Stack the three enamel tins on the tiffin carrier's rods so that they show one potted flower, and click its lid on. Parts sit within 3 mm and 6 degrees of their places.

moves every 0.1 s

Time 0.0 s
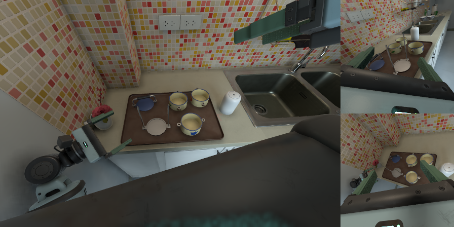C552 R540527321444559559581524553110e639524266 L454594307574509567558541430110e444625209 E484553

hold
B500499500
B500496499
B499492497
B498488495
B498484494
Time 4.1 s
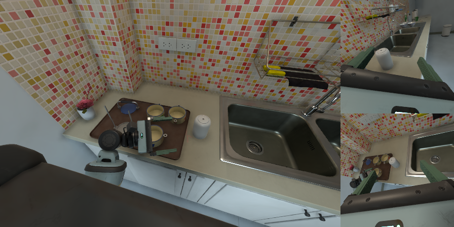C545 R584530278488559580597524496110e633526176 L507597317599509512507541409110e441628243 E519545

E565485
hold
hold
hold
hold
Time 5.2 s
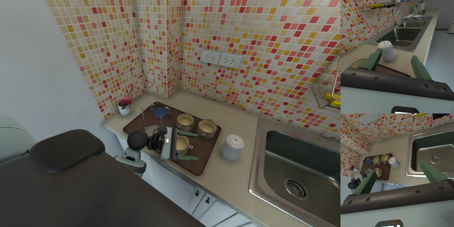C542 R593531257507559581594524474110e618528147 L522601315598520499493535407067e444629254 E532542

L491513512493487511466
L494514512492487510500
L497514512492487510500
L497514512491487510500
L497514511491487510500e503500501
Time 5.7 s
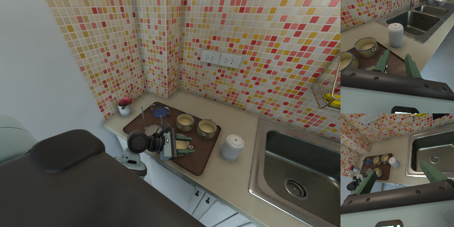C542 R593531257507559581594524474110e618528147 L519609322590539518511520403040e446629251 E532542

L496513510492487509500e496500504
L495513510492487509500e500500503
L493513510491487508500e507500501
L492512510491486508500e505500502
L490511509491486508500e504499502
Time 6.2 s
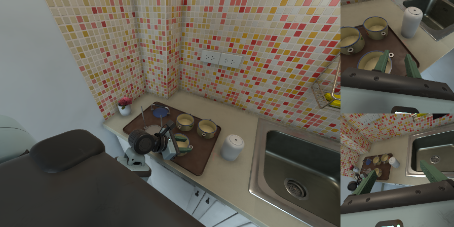C542 R593531257507559581594524474110e618528147 L516615326578554530530509405040e446629252 E532542

L488511507491486508500e506499500
L488513505491487507500e503500500
L493513504493489505500e502500501
L499510503495492504500e499500503
L501506502497495502500e498500504
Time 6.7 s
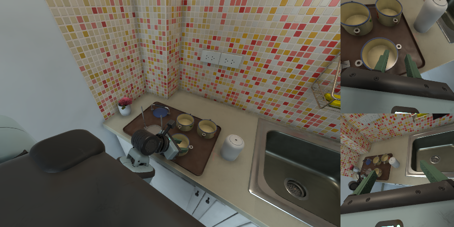C542 R593531257507559581594524474110e618528147 L512621329564568537550500413040e448629253 E532542

hold
L500501500
hold
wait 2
L504510501
L508520503
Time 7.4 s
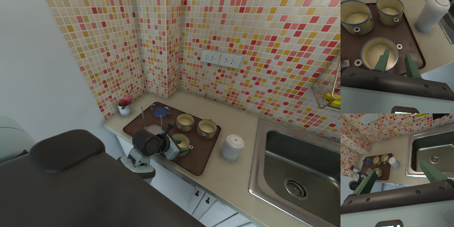C542 R593531257507559581594524474110e618528147 L513623330563568537551500414040e447629253 E532542

L509523504
L509521504
L507517503
L505512503
L503506502
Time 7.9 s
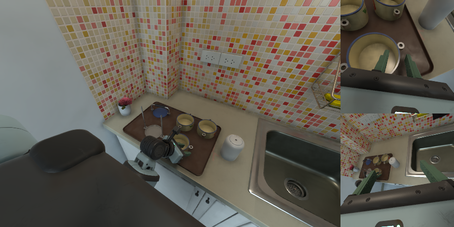C542 R593531257507559581594524474110e618528147 L517633331563568537551500414040e448628250 E532542

hold
hold
hold
L500500500500500501460
hold
hold
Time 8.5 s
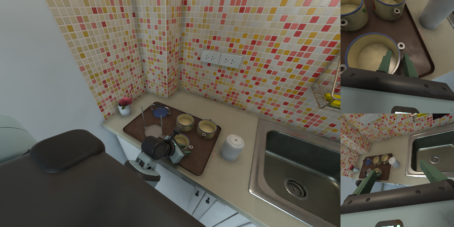C542 R593531257507559581594524474110e618528147 L517634332563568537551501414022e448628251 E532542

hold
hold
hold
L500492500
L499477500e503500511
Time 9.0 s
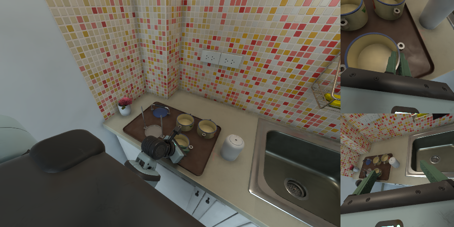C542 R593531257507559581594524474110e618528147 L517633332563568537551500414008e448628251 E532542

L499462501500501499500
L498452501500502499500
L496448502500502500500
L494446503500503500500e519492541
L491447506500503500500e518489547
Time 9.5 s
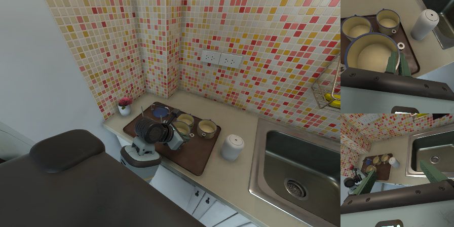C542 R593531257507559581594524474110e618528147 L515608333564568535548500412008e456626266 E532542

L487449509500504500500e518485549
L481454512500504500500e509483551
L476460516501503500500e479482559
L469470521501503500500e454482557
L462482526500504500500e454485540
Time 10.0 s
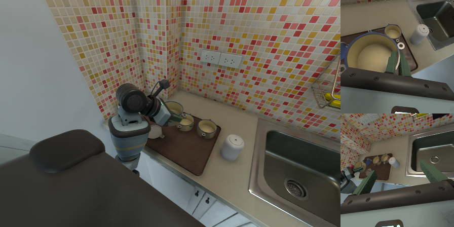C542 R593531257507559581594524474110e618528147 L504585340566568532543500410008e451618295 E532542

L458493529500503500500e459490522
L457504529501503500500e448493511
L460509527e443494505
L467509523500501500500e451493501
L477506516e464493499
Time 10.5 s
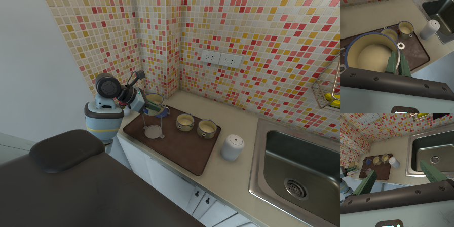C542 R593531257507559581594524474110e618528147 L483586354568568528539499408008e425613301 E532542

L489503507e481495499
hold
hold
hold
hold
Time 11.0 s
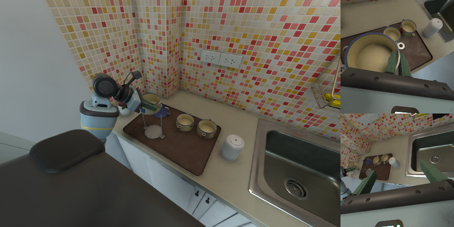C542 R593531257507559581594524474110e618528147 L480587356568568528539500408008e420612301 E532542

L500512501
L500524502501500501500
L500528502
L500523501
L500519500
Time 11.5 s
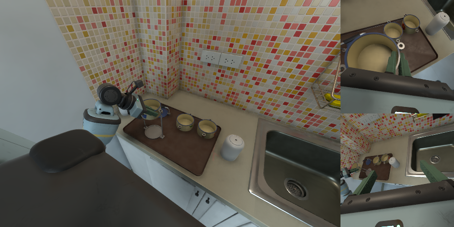C542 R593531257507559581594524474110e618528147 L480597357567568528538500408008e419616294 E532542

L500515500
L500514500
L500516500
L500527500
L500538500
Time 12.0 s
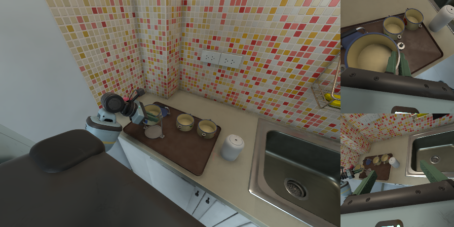C542 R593531257507559581594524474110e618528147 L480607357567568529538501408008e419619287 E532542

L500544500
L500543500
L500539500
L500532500
L500522500
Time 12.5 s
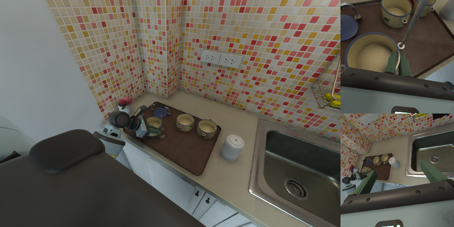C542 R593531257507559581594524474110e618528147 L480629357568568528538501408008e419623275 E532542

L500513500
L500505500
hold
hold
L500501500499500500526
hold
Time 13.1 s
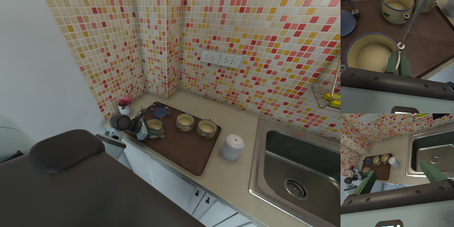C542 R593531257507559581594524474110e618528147 L480632357567568528538500408013e419624274 E532542

hold
hold
hold
hold
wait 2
L496487495507502503506
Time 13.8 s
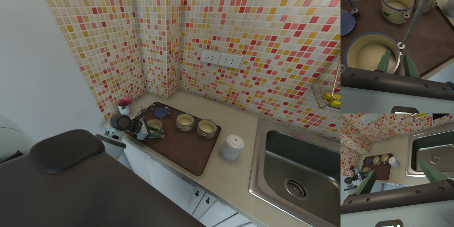C542 R593531257507559581594524474110e618528147 L480632357567568529538501408034e419624274 E532542

L492473489514504507500
L493463482519506512500
L498460479523508515500
L508460478525510519500
L519463480524512522500
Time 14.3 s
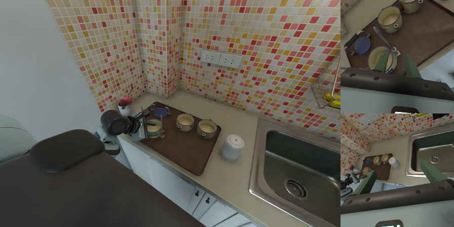C542 R593531257507559581594524474110e618528147 L481612347553570547517545413040e411621274 E532542

L532471488523512525500
L539481498522512526500
L542491509519512528500
L541498517516513530500
L540504523514513532500
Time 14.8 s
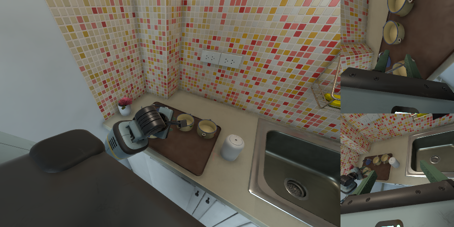C542 R593531257507559581594524474110e618527147 L501605350528572563467569436040e424614299 E532542

L537508527511514532500e540475541
L535511530508514533500e539473536
L533513532505514533500e541472529
L533515534502514533500e543472523
L532518535499514532500e544473518
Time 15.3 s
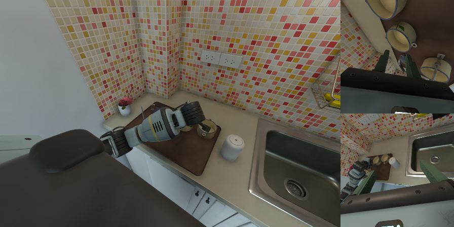C542 R593531257507559581594524474110e618528147 L518612368498574567418538456040e446600318 E532542

L530520534497513529500e544474513
L528520531495512525500e544475508
L525518525495510519500e540478502
L521516517495507513500
L513510508497504507500
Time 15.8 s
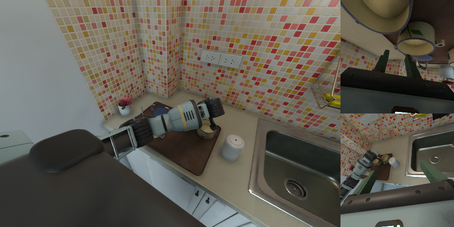C542 R593531257507559581594524474110e618528147 L530621382480575563405501470040e468587321 E532542

hold
L501502499
hold
hold
L501501500
L499505502
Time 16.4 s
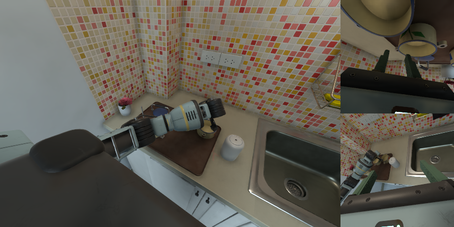C542 R593531257507559581594524474110e618528147 L531621382481575563404500471040e470586321 E532542

L497514506
L494522510500501500500
L495524510
L496520509
L498516506
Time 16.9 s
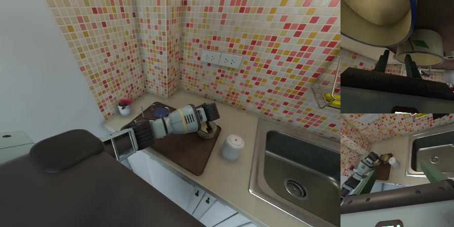C542 R593531257507559581594524474110e618528147 L528631386481575563404500471040e469589319 E532542

L499511504
hold
hold
hold
L499500501500500500460
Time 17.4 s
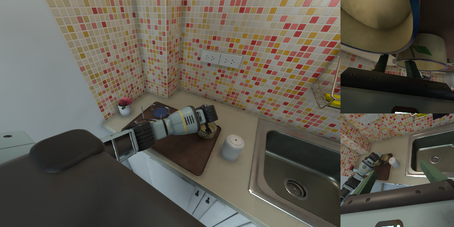C542 R593531257507559581594524474110e618528147 L528634387481575563404500472040e470589319 E532542

hold
L500500500
hold
hold
hold
